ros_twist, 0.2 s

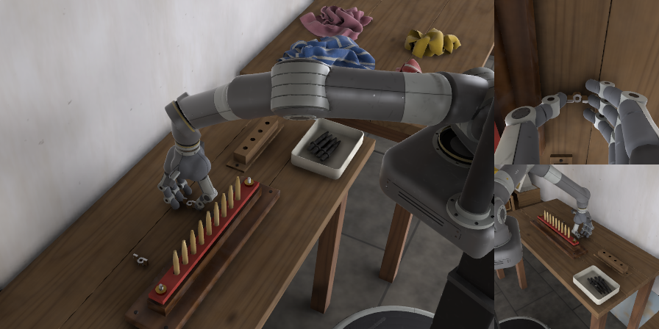R 561 384 849, 3 1 -100, 92 39 3, 37, tips 0 -30 175, 30 24 177, 0 31 178, -30 25 177. Base. Camera -414 982 1965, 58 -47 -66, -62 -78 1

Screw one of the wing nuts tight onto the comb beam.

twist: {linear: {x: 0.000, y: 0.000, z: 0.000}, angular: {x: 0.00, y: 0.00, z: 0.00}}
gripper: {position: 0.022}
thumb: {thumb_x: 0.000, thumb_y: 0.000, thumb_z: 0.000}
index: {index_x: 0.000, index_y: 0.000, index_z: 0.000}
middle: {middle_x: 0.000, middle_y: 0.000, middle_z: 0.000}
ring: {ring_x: 0.000, ring_y: 0.000, ring_z: 0.000}
cmd_vel: {linear: {x: 0.000, y: 0.000}, angular: {z: 0.00}}
